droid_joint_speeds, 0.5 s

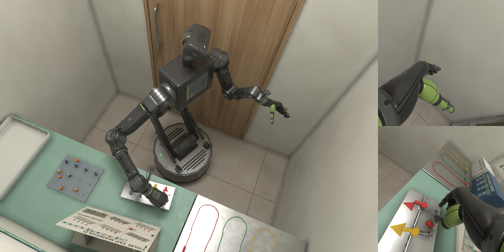R joints -18 65 28 92 86 -67 -34, 393 -525 62, -1 -1 -100, 92 38 -1, 13, tips 16 27 124, 15 67 126, 7 43 69, -10 40 61, -22 40 55. L joints 15 13 -3 130 -13 -87 98, 522 278 183, 82 -30 -49, -29 -95 9, 96, tips 15 12 123, 21 -106 124, 4 -106 125, -13 -107 122, -28 -104 102. Torso joints 470. Base. Camera 757 -723 1542, -35 36 -86, 68 73 3

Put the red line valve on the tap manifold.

[0.96, 0.13, -0.90, -0.65, 0.50, -0.62, -1.32, 0.86, 0.000, 0.000, 0.000, 0.000, 0.000, 0.000, 0.002, -0.002, 0.007, 0.000, -0.001, 0.002, -0.001, 0.000, 0.002, 0.00, 0.00, 0.00, 0.00, 0.00, 0.00, 0.00, 0.00, 0.000, 0.000, 0.000, 0.000, 0.000, 0.000, 0.000, 0.000, 0.000, 0.000, 0.000, 0.000, 0.000, 0.000, 0.000, 0.000, 0.000, 0.000, 0.000]
